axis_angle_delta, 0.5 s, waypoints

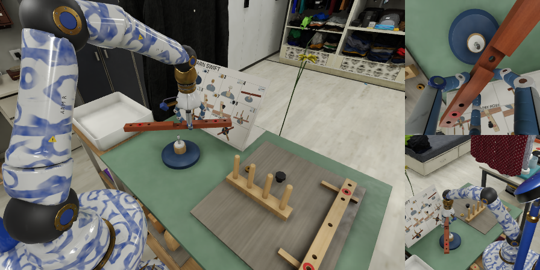R 534 110 966, 4 4 -100, 71 71 5, 51, tips 0 -13 146, 32 29 147, -32 29 147. Base. Camera 127 -372 1419, 54 56 -63, 70 -72 -4

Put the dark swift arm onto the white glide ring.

position: -1.6 -1.4 -2.5; rotation: 0.86 -0.51 -0.01 3.8; gripper: 3.5; thumb: 0.0 1.7 -1.0; index: 0.0 -1.1 0.0; middle: 0.0 -1.1 0.0
base: 0.0 0.0 0.0
